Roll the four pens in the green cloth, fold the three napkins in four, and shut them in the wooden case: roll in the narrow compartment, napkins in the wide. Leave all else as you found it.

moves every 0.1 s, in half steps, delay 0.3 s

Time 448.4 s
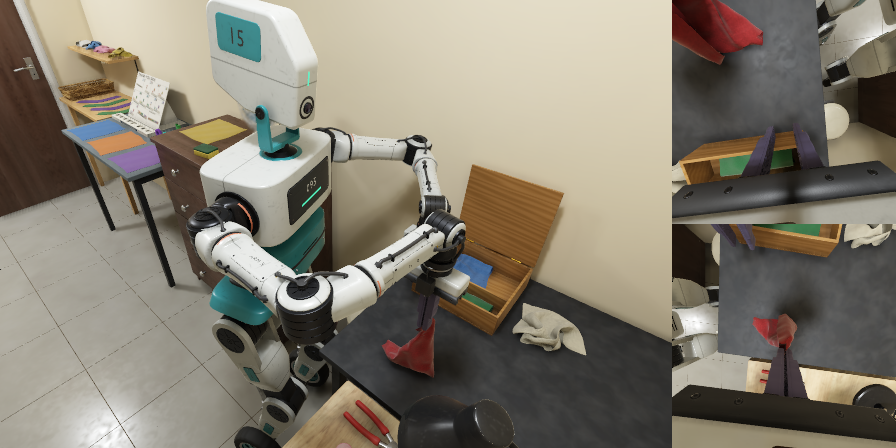C535 R549672389500600500573500432002e487609347 L561698454500600500427500568034e563626529

R507556469
R507554471e496522498
R507552475e494518497
R504550478e500516500 L500500500
R504546480
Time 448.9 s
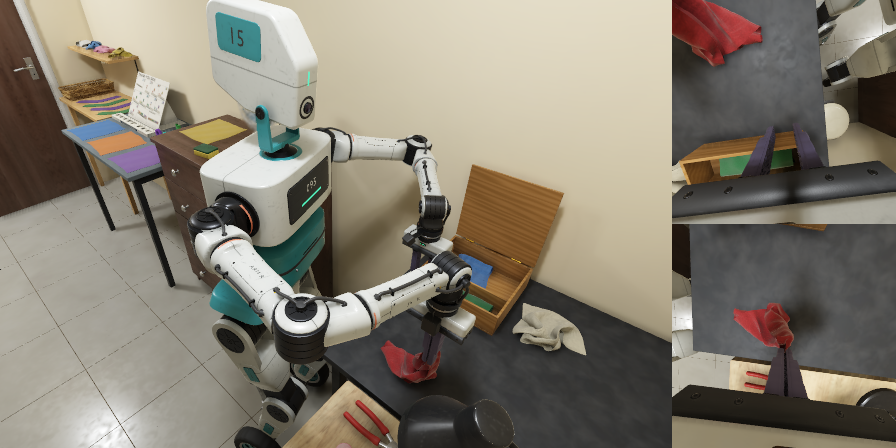C535 R551688379500600500573500432002e484617345 L561698454500600500427500568034e563626529

R504542482
R504538486
R503534488
R503520494
hold
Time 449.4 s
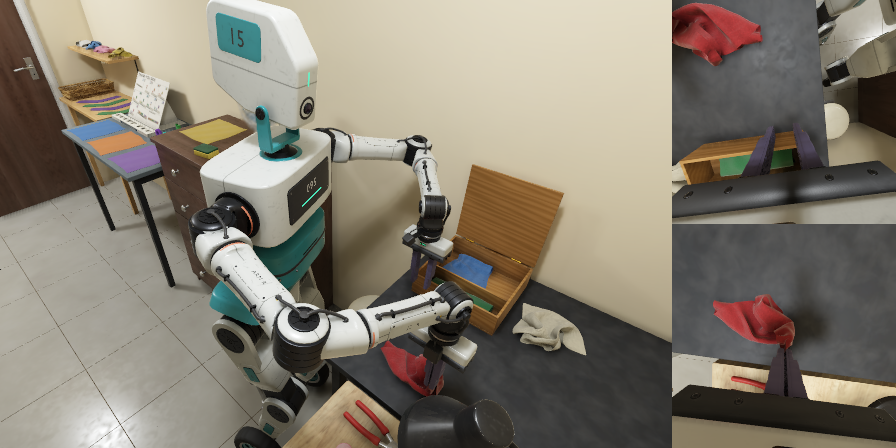C535 R553701373500600500573500432002e484622345 L561698454500600500427500568034e563626529

hold
hold
L502502480
L505506458500498500503
L506508442
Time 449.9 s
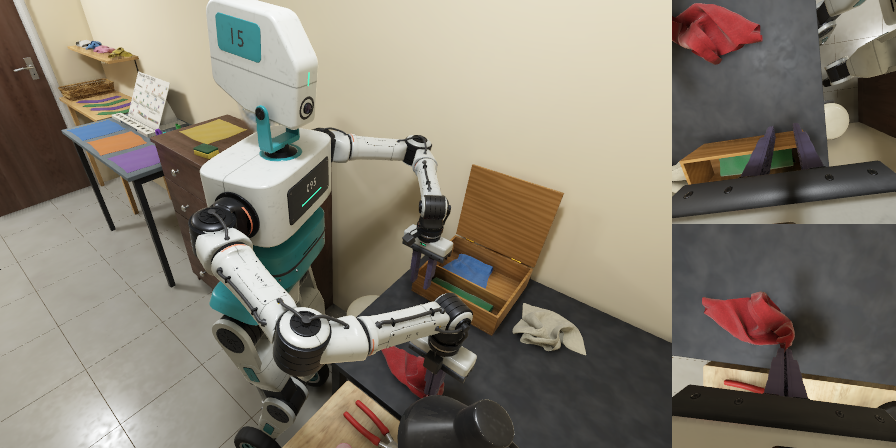C535 R553706372500600500573500432002e484625346 L561698454500600500427500568034e563626529

L507508432500500500500
L508510424
L509510418500500500505
L509510417
L509510418e486498422
